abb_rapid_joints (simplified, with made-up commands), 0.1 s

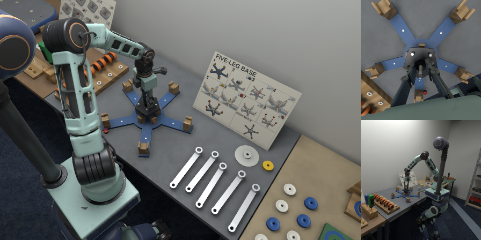R joints -66 35 -42 112 33 45 13, 411 242 120, 0 0 -100, -14 -99 0, 29. Torso joints 331. Base. Camera -66 -431 1091, 43 41 -80, 73 -68 4
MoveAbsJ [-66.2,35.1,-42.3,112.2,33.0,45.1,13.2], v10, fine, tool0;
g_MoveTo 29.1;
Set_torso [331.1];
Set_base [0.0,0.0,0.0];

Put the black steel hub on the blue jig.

MoveAbsJ [-65.6,35.9,-41.3,112.6,33.8,43.9,12.5], v60, fine, tool0;
g_MoveTo 0.0;
Set_base [-0.1,-0.1,0.0];
